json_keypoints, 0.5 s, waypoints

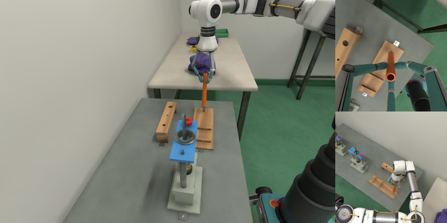R 460 -305 191, 0 0 -100, -100 3 0, 15, tips 0 -15 199, 12 7 199, -10 6 199. Base. Camera 489 481 560, 17 -80 -57, -98 -16 -7
{"arm": {"points": [459.9, -304.9, 310.9, 477.3, -305.2, 190.9, 442.5, -304.3, 190.9], "thumb": [0.0, -15.2, 198.5], "index": [11.8, 7.4, 198.9], "middle": [-10.4, 6.4, 199.1]}, "base": [0.0, 0.0, 0.000]}

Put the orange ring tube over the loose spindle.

{"arm": {"points": [467.4, -254.8, 411.5, 477.4, -254.9, 291.5, 457.3, -254.2, 291.5], "thumb": [0.0, -5.2, 195.3], "index": [-1.1, -0.3, 193.7], "middle": [2.2, -1.1, 193.9]}}
